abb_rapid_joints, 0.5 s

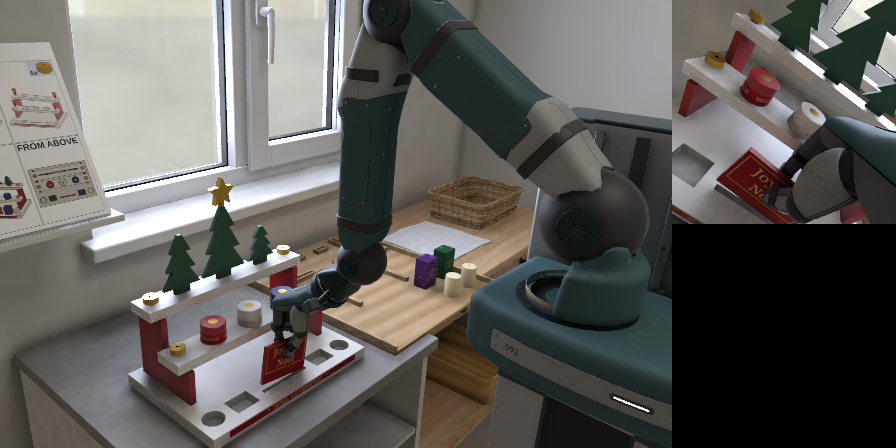R joints 82 45 135 -41 11, 141 -430 885, 13 -6 -99, -2 -100 6, 0, tips 16 39 124, 17 55 125, 7 45 63. Torso joints 740. Base. Camera 718 225 1439, -68 -65 -35, -70 72 3
MoveAbsJ [82.1,45.0,134.5,-40.6,11.3], vmax, fine, tool0;
g_MoveTo 0.0;
Set_thumb [16.2,38.9,123.9];
Set_index [17.3,54.8,125.2];
Set_middle [6.5,44.8,62.6];
Set_torso [739.7];
Set_base [0.0,0.0,0.0];

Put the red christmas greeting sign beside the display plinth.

MoveAbsJ [82.3,45.9,134.5,-41.7,11.0], vmax, fine, tool0;
g_MoveTo 0.2;
Set_thumb [18.4,48.0,120.8];
Set_index [18.4,45.1,121.5];
Set_middle [6.5,44.8,62.4];
Set_base [0.1,0.0,0.0];
